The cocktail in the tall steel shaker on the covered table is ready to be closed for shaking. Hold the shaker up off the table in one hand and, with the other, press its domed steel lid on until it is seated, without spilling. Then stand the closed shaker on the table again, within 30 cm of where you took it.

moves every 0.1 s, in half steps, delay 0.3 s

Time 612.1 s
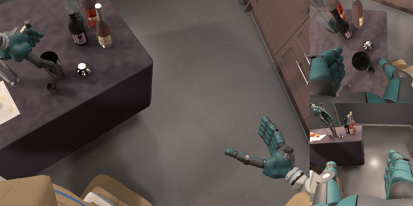C569 R600747308446540574582509556156t500404681i543593684m514593684r486593684l457593684e570704211 L389750402539587531561500421114t500571680i543431684m514431684r486431684l457431684e327684306

L501504496t500499500i500501500m500501500r500501500l500501500
L502514497t500494500i500506500m500506500r500506500l500506500
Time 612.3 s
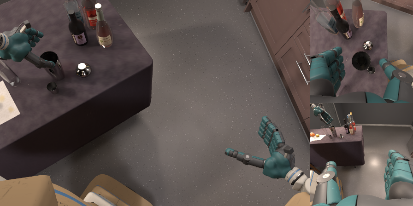C569 R600747308446540574582509556156t500404681i543593684m514593684r486593684l457593684e570704211 L388750402539587531562500421114t500571680i543431684m514431684r486431684l457431684e326684306

L502526497t500488500i500512500m500512500r500512500l500512500
L504534498t500488500i500512500m500512500r500512500l500512500
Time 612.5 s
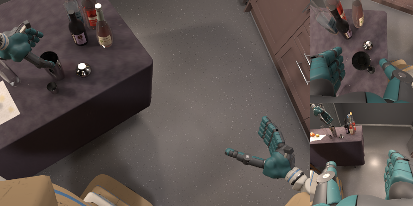C569 R600747308446540574582509556156t500404681i543593684m514593684r486593684l457593684e570704211 L388750402539587531562500421114t500571680i543431684m514431684r486431684l457431684e326683306

L504538498t500488500i500512500m500512500r500512500l500512500
L504538498t500488500i500512500m500512500r500512500l500512500
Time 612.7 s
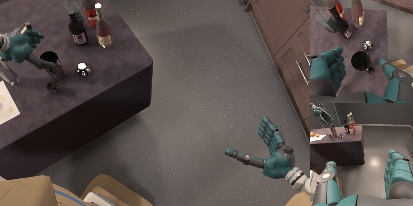C569 R600747308446540574582509556156t500404681i543593684m514593684r486593684l457593684e570704211 L389752402539587531561500421110t500569680i543434684m514434684r486434684l457434684e327685306

L504538498t500488500i500512500m500512500r500512500l500512500
L503536500t500489500i500505500m500505500r500505500l500505500
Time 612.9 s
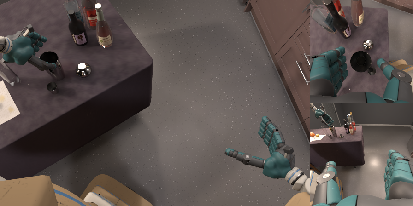C569 R600747308446540574582509556156t500404681i543593684m514593684r486593684l457593684e570704211 L389756402540587531561500421098t500564680i543441684m514441684r486441684l457441684e329689306

L501528498t500495500i500505500m500505500r500498500l500505500
L501522496i500502500m500502500r500502500l500502500
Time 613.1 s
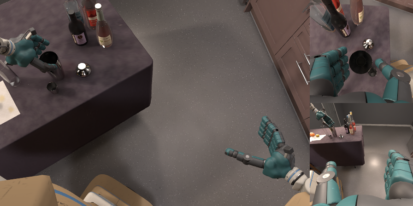C569 R600747308446540574582509556156t500404681i543593684m514593684r486593684l457593684e570704211 L389762402540587531561500421082t500557681i543449684m514449684r486449684l457449684e331693305

L501514496t500489499i500506499m500506499r500506499l500506499
Lt500482498i500508499m500509499r500508499l500508499
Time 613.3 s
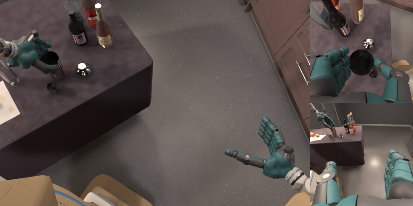C569 R600747308446540574582509556156t500404681i543593684m514593684r486593684l457593684e570704211 L390765403540586531561500421077t500554681i543451684m514451684r486451684l457451684e333697305

Lt500481497i500509499r500509499l500509499
Lt500480497m500509499r500509499
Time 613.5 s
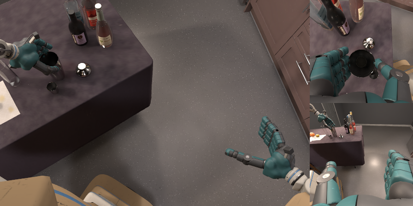C569 R600747308446540574582509556156t500404681i543593684m514593684r486593684l457593684e570704211 L390768402540586531561500421077t500554681i543451684m514451684r486451684l457451684e334699305

Lt500481497i500509499l500509499
hold
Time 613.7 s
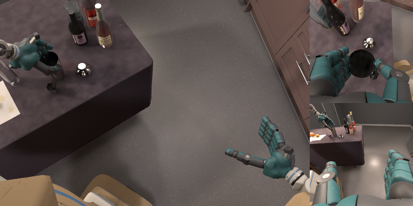C569 R600747308446540574582509556156t500404681i543593684m514593684r486593684l457593684e570704211 L390768403540586531561500421075t500553680i543452683m514452683r486452683l457452683e335699305

hold
hold
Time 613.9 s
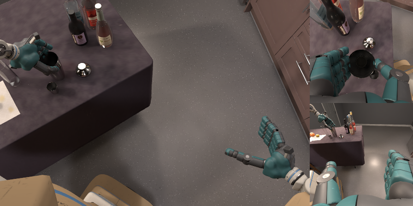C569 R600747308446540574582509556156t500404681i543593684m514593684r486593684l457593684e570704211 L390768403539587531561500421074t500552680i543452683m514452683r486452683l457452683e334699305

L501490496
L501482496
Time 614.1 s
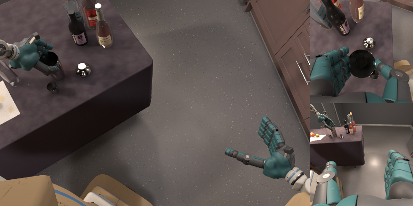C569 R600747308446540574582509556156t500404681i543593684m514593684r486593684l457593684e570704211 L390768403539587531562500421074t500552680i543452683m514452683r486452683l457452683e334699305

L500470497
L500464497
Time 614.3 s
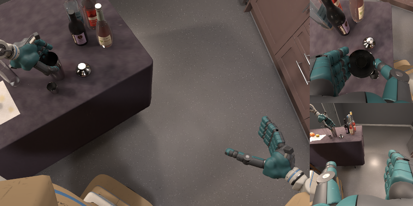C569 R600747308446540574582509556156t500404681i543593684m514593684r486593684l457593684e570704211 L390768402539587531562500421074t500552680i543452683m514452683r486452683l457452683e334699305

L500464497
L500464497
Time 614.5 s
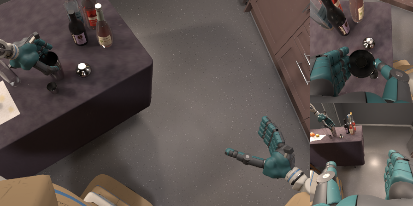C569 R600747308446540574582509556156t500404681i543593684m514593684r486593684l457593684e570704211 L390767402539587531562500421074t500552680i543452683m514452683r486452683l457452683e334699305

L502470497
L500476497
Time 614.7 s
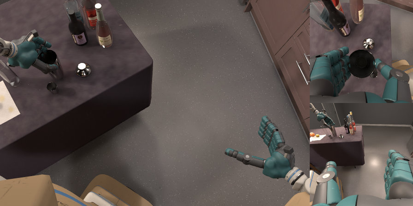C569 R600747308446540574582509556156t500404681i543593684m514593684r486593684l457593684e570704211 L390763402539587531562500421074t500552680i543452683m514452683r486452683l457452683e333696305

L500484497
hold
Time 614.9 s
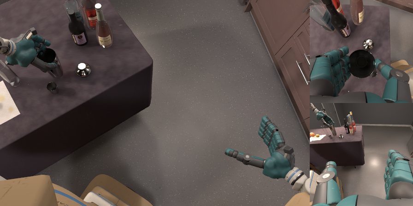C569 R600747308446540574582509556156t500404681i543593684m514593684r486593684l457593684e570704211 L390760402539587531562500421074t500552680i543452683m514452683r486452683l457452683e331694305

hold
Rt500502500i500498500m500498500r500498500l500498500 L506482495500502500500
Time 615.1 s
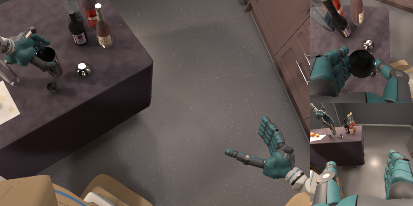C569 R600747308446540574582509556156t500404681i543593684m514593684r486593684l457593684e570704211 L390759403539587531562500421074t500552680i543452683m514452683r486452683l457452683e331692306

Rt500508500i500492500m500492500r500492500l500492500 L515472494500504500500
Rt500511500i500488500m500488500r500488500l500488500 L522464494500506500500
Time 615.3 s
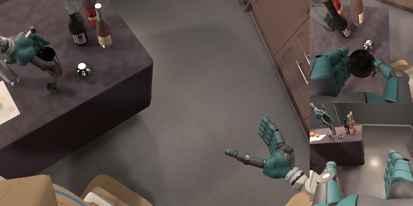C569 R600747308446540574582509556156t500404681i543593684m514593684r486593684l457593684e570704211 L390758403539587531562500421074t500552680i543452683m514452683r486452683l457452683e330692306

Rt500511500i500489500m500489500r500489500l500489500 L528462494500508500500
Rt500510499i500489500m500489500r500489500l500489500 L536456492500510500500
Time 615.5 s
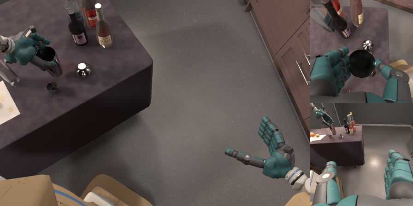C569 R600747308446540574582509556156t500404681i543593684m514593684r486593684l457593684e570704211 L390758402540587531561500421074t500552680i543452683m514452683r486452683l457452683e330692306

Rt500509499i500489500m500489500r500489500l500489500 L543452493500510500500
Rt500509499i500490499m500490499r500490499l500490499 L555448494500512500500
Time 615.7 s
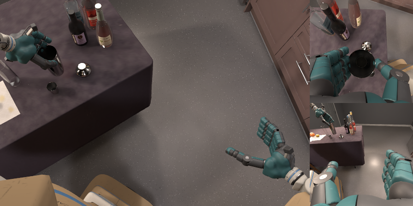C569 R600747308446540574582509556146t500412681i543584684m514584684r486584684l457584684e570704211 L393753402540587529559500419074t500552680i543452683m514452683r486452683l457452683e330690307

Rt500509499i500497499m500497499r500497499l500497499 L565448494501514498500
Rt500504500i500496500m500496500r500496500l500496500 L572456495501514498500
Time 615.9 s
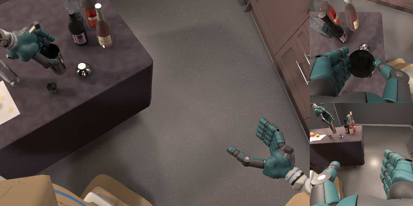C569 R600747308446540574582509556134t500417681i543578684m514578684r486578684l457578684e570704211 L398749402541587528556500417074t500552680i543452683m514452683r486452683l457452683e331689309

Rt500504500i500498500m500498500r500498500l500498500 L578464494500514500500
Rt500501500 L582472498500514500500
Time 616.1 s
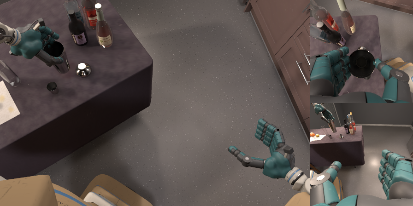C569 R600747308446540574582509556123t500423681i543571684m514571684r486571684l457571684e570704211 L404744401543587526552500414074t500552680i543452683m514452683r486452683l457452683e333689311

R497496498t500507501i500496500m500496500r500496500l500496500 L586480500500512500500
R488498506504500498500t500501500i500499500m500499500r500499500l500499500 L587490499500510500500
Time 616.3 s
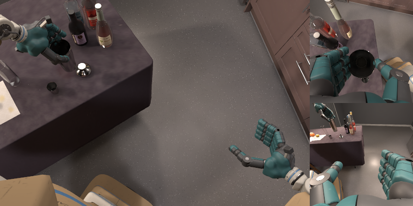C569 R600747308446540574582509556119t500426681i543570683m514570683r486570683l457570683e570704211 L412740401544587524547500412074t500552680i543452683m514452683r486452683l457452683e337691314

R478500516506500495500t500506500i500497500m500497500r500497500l500497500 L587496499501512498500
R465504526508502493500t500499499i500501500m500501500r500501500l500501500 L588500500501512498500
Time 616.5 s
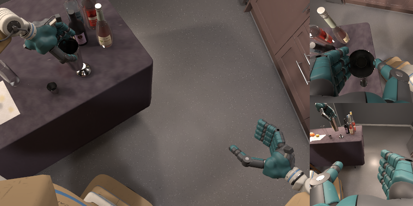C569 R600747308446540574582509556117t500426681i543569684m514569684r486569684l457569684e570704211 L419738401545587522544500410074t500552680i543452683m514452683r486452683l457452683e344695318

R454504537509504495500 L588504500500510500500
R443506547508504496500 L588506500500510500500
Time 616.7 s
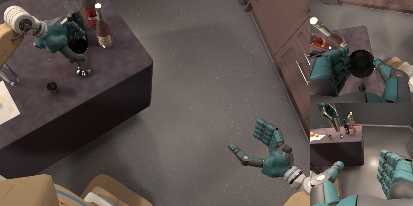C569 R599748310446540574583507556113t500429681i543568683m514568683r486568683l457568683e569705211 L431738402546587519539500408074t500552680i543452683m514452683r486452683l457452683e352700321

R437506555508504499500t500499500 L587504499501510498500
R432508559507504500500 L586502496501512498500
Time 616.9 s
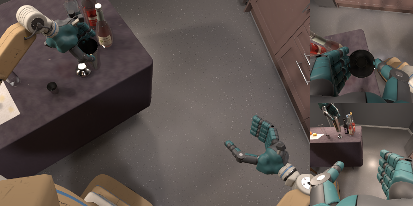C569 R595749313448539576583503556112t500430681i543567683m514567683r486567683l457567683e567708209 L441739402547587517535500406074t500552680i543452683m514452683r486452683l457452683e362704324

R431506558506504502500 L588502494502512501500
R431504558505504504500 L587500491502512501500
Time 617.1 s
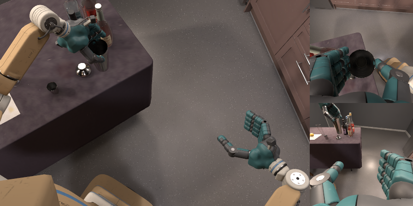C569 R589750319449538578584501554114t500428680i543568684m514568684r486568684l457568684e564712209 L451740402548587515531499405074t500552680i543452683m514452683r486452683l457452683e372708326

R432506556505504504500 L587498489501512498500
R432506556505504504500 L587496486501512498500
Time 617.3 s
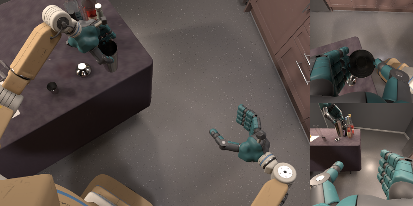C569 R582751326450535579585500553114t500428680i543568684m514568684r486568684l457568684e559716211 L461741402549586513526499404074t500552680i543452683m514452683r486452683l457452683e382710327

R429506556506504502500 L588494484501512498500
R429504556506504502500 L587492481502512501500
